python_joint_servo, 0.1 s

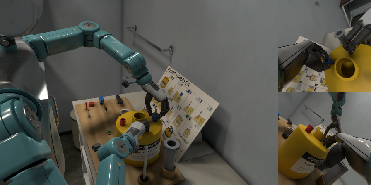R joints 29 43 -58 131 -4 -42 48, 427 -44 149, 45 35 -82, 64 51 57, 70, tips 15 4 124, 24 89 125, 7 90 124. L joints 103 28 -105 99 72 -46 37, 521 33 195, 0 1 -100, -73 69 1, 22, tips 15 -29 124, 24 -66 125, 5 -66 125. Torso joints 326. Base. Camera 143 -644 696, 36 81 -47, 92 -39 5
right.servo_j([0.508, 0.758, -1.008, 2.295, -0.063, -0.737, 0.832])
right.gripper.move(0.070)
right.move_thumb(0.015, 0.004, 0.124)
right.move_index(0.024, 0.089, 0.125)
right.move_middle(0.007, 0.090, 0.124)
left.servo_j([1.795, 0.494, -1.836, 1.735, 1.253, -0.801, 0.654])
left.gripper.move(0.022)
left.move_thumb(0.015, -0.029, 0.124)
left.move_index(0.024, -0.066, 0.125)
left.move_middle(0.005, -0.066, 0.125)
torso.move(0.326)
base.move(0.000, 0.000, 0.000)

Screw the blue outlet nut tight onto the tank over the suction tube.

right.servo_j([0.533, 0.750, -1.034, 2.264, -0.011, -0.764, 0.816])
right.gripper.move(0.055)
right.move_thumb(0.015, 0.005, 0.124)
right.move_middle(0.007, 0.075, 0.125)
left.servo_j([1.742, 0.496, -1.775, 1.596, 1.618, -0.757, 0.004])
left.gripper.move(0.007)
left.move_thumb(0.017, -0.052, 0.116)
left.move_index(0.022, -0.056, 0.122)
left.move_middle(0.006, -0.055, 0.121)
